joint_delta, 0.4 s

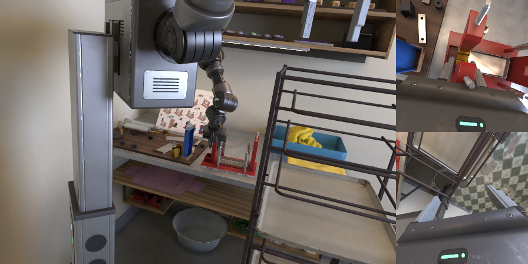R joints 9 139 21 125 -76 56 138, 299 -414 1450, 0 0 -100, 0 -100 0, 110. L joints 81 11 -134 98 -70 -35 54, 489 252 917, 33 38 -86, 74 -67 0, 36. Torso joints 928. Base. Camera -226 -862 1423, 46 83 -32, 89 -45 10

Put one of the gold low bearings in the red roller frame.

R501500500500500500499500 L520505508528479508519506 B500500500
